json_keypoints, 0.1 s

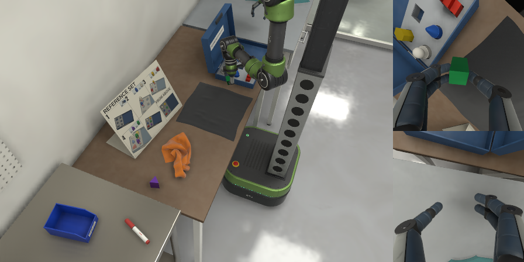R 290 -570 142, 20 14 -97, 95 23 23, 60, tips 0 -39 145, 12 38 146, -12 38 146. L 281 35 111, 11 -29 -95, -55 78 -31, 26, tips 0 22 145, 12 -21 146, -12 -21 146. Base. Camera -87 1353 1363, 25 -57 -78, -92 -39 -1
{"right": {"points": [265.9, -586.7, 258.1, 252.0, -579.4, 132.7, 327.4, -561.1, 150.6], "thumb": [0.0, -39.0, 144.9], "index": [11.5, 37.8, 146.4], "middle": [-11.5, 37.8, 146.4]}, "left": {"points": [267.8, 70.5, 224.6, 268.6, 53.1, 103.7, 294.0, 17.3, 117.8], "thumb": [0.0, 22.0, 145.0], "index": [11.5, -21.0, 146.1], "middle": [-11.5, -21.5, 146.1]}, "base": [0.0, 0.0, 0.000]}

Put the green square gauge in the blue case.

{"right": {"points": [265.9, -586.8, 258.1, 251.9, -579.6, 132.6, 327.6, -561.2, 150.6], "thumb": [0.0, -39.3, 144.9], "index": [11.5, 38.2, 146.4], "middle": [-11.5, 38.2, 146.4]}, "left": {"points": [264.4, 44.7, 238.1, 270.6, 22.3, 119.3, 279.6, -6.1, 129.3], "thumb": [0.0, 3.0, 138.4], "index": [11.5, -3.6, 139.9], "middle": [-11.5, -5.3, 140.4]}, "base": [0.1, -0.1, 0.000]}
